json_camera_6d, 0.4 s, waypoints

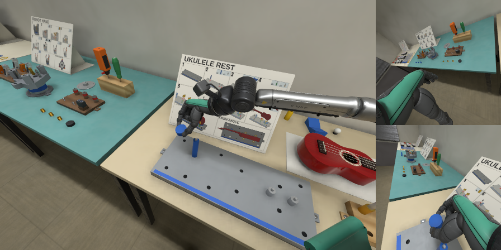R -19 8 489, -48 75 46, -39 -65 66, 21, tips 15 21 124, 15 68 126, 7 45 62, -10 43 56, -22 42 51. L -533 -3 187, -4 73 68, 34 65 -68, 96, tips 15 12 123, 21 -106 124, 4 -106 125, -13 -107 122, -28 -104 102. Base. Head -20 36. Camera 474, 4 -73 -68
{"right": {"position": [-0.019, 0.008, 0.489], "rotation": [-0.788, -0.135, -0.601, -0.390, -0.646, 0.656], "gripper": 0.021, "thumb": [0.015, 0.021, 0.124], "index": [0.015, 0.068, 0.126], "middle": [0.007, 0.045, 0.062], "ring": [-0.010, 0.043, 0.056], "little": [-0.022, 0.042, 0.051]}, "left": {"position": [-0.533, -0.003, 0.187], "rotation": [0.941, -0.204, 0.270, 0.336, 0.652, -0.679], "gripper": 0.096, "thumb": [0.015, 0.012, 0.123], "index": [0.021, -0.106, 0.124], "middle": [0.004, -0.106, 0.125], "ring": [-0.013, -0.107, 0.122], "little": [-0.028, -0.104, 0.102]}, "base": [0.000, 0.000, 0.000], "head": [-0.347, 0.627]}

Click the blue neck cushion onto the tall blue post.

{"right": {"position": [0.021, 0.016, 0.469], "rotation": [-0.628, -0.352, -0.694, -0.380, -0.640, 0.668], "gripper": 0.006, "thumb": [0.016, 0.037, 0.121], "index": [0.017, 0.051, 0.121], "middle": [0.007, 0.045, 0.063], "ring": [-0.010, 0.042, 0.056], "little": [-0.022, 0.042, 0.051]}, "left": {"position": [-0.533, -0.004, 0.187], "rotation": [0.940, -0.200, 0.275, 0.337, 0.653, -0.679], "gripper": 0.096, "thumb": [0.015, 0.012, 0.123], "index": [0.021, -0.106, 0.124], "middle": [0.004, -0.106, 0.125], "ring": [-0.013, -0.107, 0.122], "little": [-0.028, -0.104, 0.102]}, "base": [0.000, 0.000, 0.000], "head": [-0.347, 0.627]}
